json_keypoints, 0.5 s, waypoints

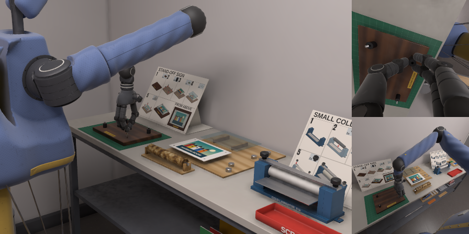R 596 97 80, 0 0 -100, -99 -17 0, 8, tips 0 -15 176, 15 16 178, -15 14 178. Camera -678 -1639 766, 64 71 -29, 74 -67 1
{"arm": {"points": [596.0, 96.6, 199.6, 609.3, 99.5, 79.6, 582.2, 94.8, 79.6], "thumb": [0.0, -15.0, 176.1], "index": [15.2, 16.0, 177.9], "middle": [-15.2, 14.1, 178.0]}}

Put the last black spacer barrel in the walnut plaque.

{"arm": {"points": [594.8, 96.3, 186.9, 604.4, 98.6, 66.9, 584.7, 95.2, 67.0], "thumb": [0.0, -11.0, 174.5], "index": [15.2, 12.5, 176.9], "middle": [-15.2, 10.6, 176.9]}}
